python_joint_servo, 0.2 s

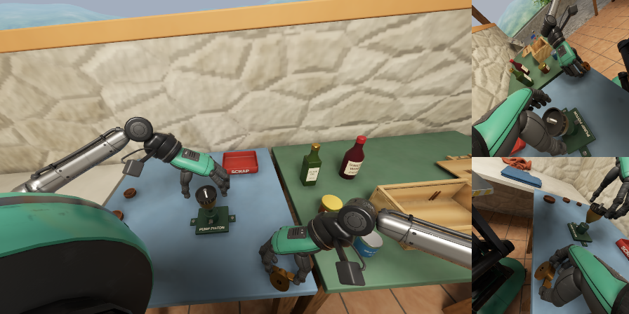R joints 87 26 -99 107 105 -52 -24, 305 75 841, -26 -9 -96, -17 98 -4, 43, tips 16 19 124, 21 73 125, 4 81 125, -13 72 122, -28 74 109. L joints -43 63 59 134 101 -74 -33, 331 315 957, 0 0 -100, -60 80 0, 86, tips 15 4 124, 21 -98 125, 4 -97 125, -12 -98 122, -27 -94 107. Torso joints 235. Base. Camera 135 51 1301, 64 49 -60, 56 -83 -8
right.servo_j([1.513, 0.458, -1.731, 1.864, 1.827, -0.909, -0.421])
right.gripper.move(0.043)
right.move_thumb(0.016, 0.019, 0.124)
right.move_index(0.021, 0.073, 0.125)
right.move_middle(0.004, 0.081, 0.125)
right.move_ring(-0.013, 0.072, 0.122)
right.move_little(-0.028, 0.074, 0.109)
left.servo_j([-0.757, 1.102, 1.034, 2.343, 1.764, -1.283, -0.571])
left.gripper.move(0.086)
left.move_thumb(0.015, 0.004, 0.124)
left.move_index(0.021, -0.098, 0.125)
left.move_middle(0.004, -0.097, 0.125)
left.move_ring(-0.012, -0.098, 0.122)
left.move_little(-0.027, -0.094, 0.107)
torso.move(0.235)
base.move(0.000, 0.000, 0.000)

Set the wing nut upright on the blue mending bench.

right.servo_j([1.517, 0.456, -1.727, 1.864, 1.830, -0.914, -0.417])
right.gripper.move(0.028)
right.move_thumb(0.016, 0.037, 0.120)
right.move_index(0.021, 0.068, 0.124)
right.move_middle(0.005, 0.069, 0.123)
right.move_little(-0.028, 0.075, 0.109)
left.move_index(0.021, -0.097, 0.125)
left.move_middle(0.004, -0.098, 0.125)
left.move_little(-0.028, -0.098, 0.105)
